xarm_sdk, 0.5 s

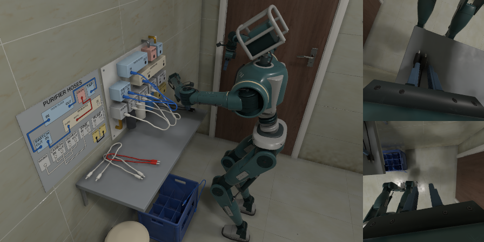R 298 -345 1053, 16 2 -99, 15 -99 0, 28. L 444 -47 870, -44 -5 -90, -10 99 0, 21. Base. Camera -77 1354 1763, 31 -77 -56, -92 -38 1
right.set_servo_cartesian([297.9, -345.2, 1052.7, 179.8, -9.5, 8.7])
right.set_gripper_position(214)
left.set_servo_cartesian([444.0, -47.3, 870.1, -179.8, -26.5, -174.3])
left.set_gripper_position(161)
base.move(0.0, 0.0, 0.0)

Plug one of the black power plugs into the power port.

left.set_servo_cartesian([459.1, -43.9, 854.7, -179.9, -21.7, -174.3])
base.move(0.0, 0.1, 0.0)
